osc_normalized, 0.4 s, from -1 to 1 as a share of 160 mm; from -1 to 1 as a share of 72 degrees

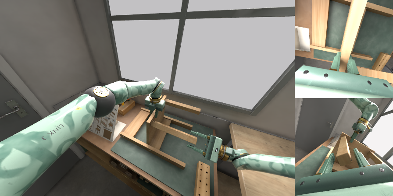R 416 -206 259, 41 91 1, 67 -30 68, 60. L 561 -11 275, 0 1 -100, -41 -91 0, 20. Base. Head 3 36. Camera 121 5 734, 80 5 -59, 6 -100 0

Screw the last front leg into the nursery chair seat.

[-0.004, 0.001, -0.001, -0.239, -0.533, 0.000, -0.08, 0.000, 0.000, 0.000, 0.000, 0.000, 0.000, 1.00, 0.000, 0.000, 0.000, 0.000, 0.000]
